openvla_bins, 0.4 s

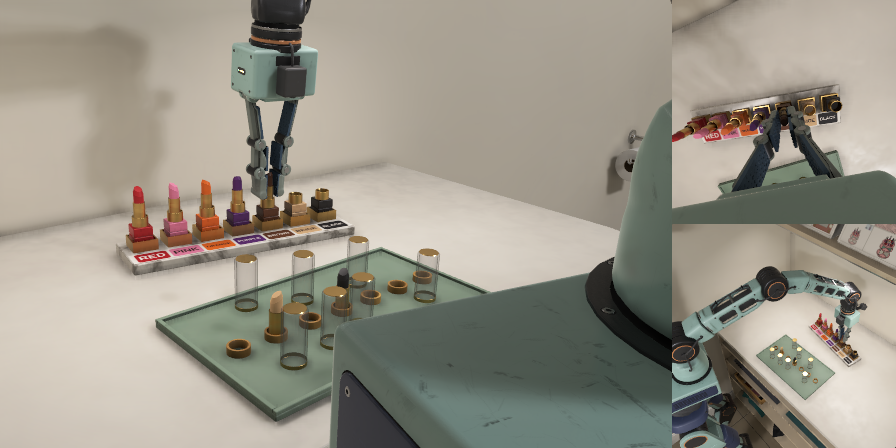R -93 -59 891, -10 91 40, 80 -17 58, 14. Camera 328, 4 -94 -34

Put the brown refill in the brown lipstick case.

128 128 128 128 128 128 36
